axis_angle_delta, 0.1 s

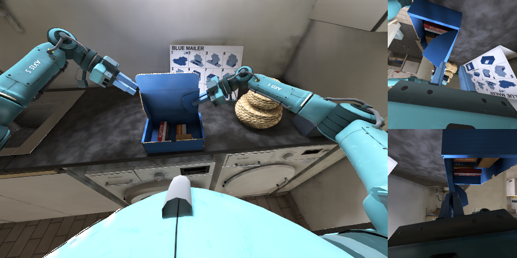R 564 -52 158, 8 86 -51, -97 -5 -24, 6. L 580 185 223, 3 -69 -72, 100 3 0, 33. Base. Head -5 47. Camera 109 -7 480, 68 -6 -73, -9 -100 0

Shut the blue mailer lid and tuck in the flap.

right position: -1.2 -0.1 -0.5; rotation: 0.08 -1.00 0.00 9.1; gripper: 0.3
left position: -1.0 -2.9 1.4; rotation: 1.00 0.07 0.00 9.6
base: 0.0 0.0 0.0
